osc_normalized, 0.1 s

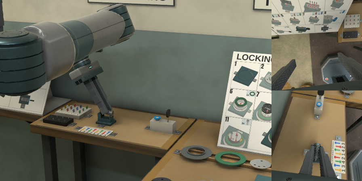R 696 -137 51, -4 -50 -87, -100 8 0, 16. L 613 272 306, 0 0 -100, 0 -100 0, 128. Camera -635 -754 590, 89 34 -31, 35 -94 -2

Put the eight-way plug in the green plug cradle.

[-0.007, 0.002, 0.000, 0.000, 0.000, 0.000, 1.00, 0.000, 0.000, 0.000, 0.000, 0.000, 0.000, -1.00]
